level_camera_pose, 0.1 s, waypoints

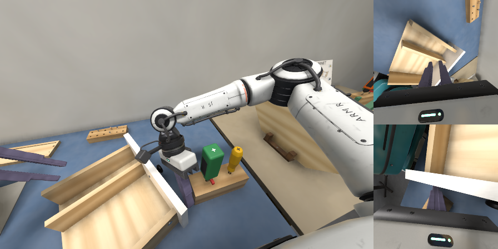R 6 415 142, 24 86 -45, -57 50 65, 0. L -308 268 155, 45 83 31, 5 -38 93, 20. Base. Camera 468, 0 64 77, 100 0 0
R502604285524586455443550565000 L423567289545583531505462593020 B500500500

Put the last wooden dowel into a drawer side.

R502604286523586455443549566000 L419571301537585537521453586020
